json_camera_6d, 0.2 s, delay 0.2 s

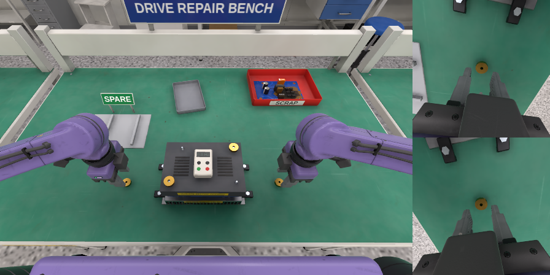R 231 115 546, 0 57 82, 0 -82 57, 37. L -249 114 547, 0 57 82, 0 82 -57, 36. Base. Head 0 56. Camera 572, 0 -57 -82
{"right": {"position": [0.231, 0.115, 0.546], "rotation": [-1.000, -0.006, -0.001, 0.004, -0.821, 0.571], "gripper": 0.037}, "left": {"position": [-0.249, 0.114, 0.547], "rotation": [1.000, 0.003, -0.002, -0.003, 0.824, -0.566], "gripper": 0.036}, "base": [0.000, 0.000, 0.000], "head": [0.000, 0.969]}

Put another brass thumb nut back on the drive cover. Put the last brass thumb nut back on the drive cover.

{"right": {"position": [0.230, 0.135, 0.576], "rotation": [-1.000, -0.006, 0.000, 0.005, -0.825, 0.565], "gripper": 0.037}, "left": {"position": [-0.251, 0.136, 0.575], "rotation": [1.000, 0.004, -0.003, -0.005, 0.824, -0.567], "gripper": 0.036}, "base": [0.000, 0.000, 0.000], "head": [-0.001, 0.969]}
